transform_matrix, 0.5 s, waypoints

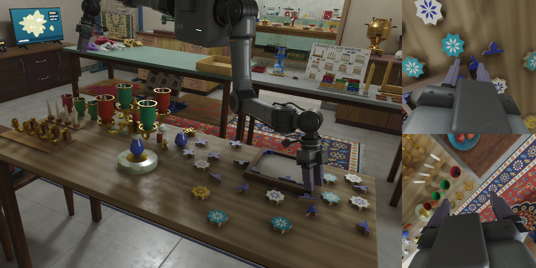R 405 -474 296, 31 -3 -95, -19 -98 -3, 94. L 120 725 57, 2 30 -95, 100 -7 0, 42. Base. Camera 953 1133 605, -59 -69 -42, -78 63 6
right matrix: 0.932 -0.190 0.309 0.405 -0.189 -0.981 -0.033 -0.474 0.309 -0.028 -0.951 0.296; gripper: 0.094
left matrix: 0.065 0.998 0.018 0.120 0.952 -0.067 0.299 0.725 0.300 -0.002 -0.954 0.057; gripper: 0.042
base: 0.000 0.000 0.000

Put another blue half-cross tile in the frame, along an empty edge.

right matrix: 0.938 -0.185 0.293 0.405 -0.184 -0.982 -0.032 -0.473 0.294 -0.024 -0.955 0.296
left matrix: 0.608 0.769 0.198 0.122 0.730 -0.640 0.241 0.823 0.312 -0.002 -0.950 0.058
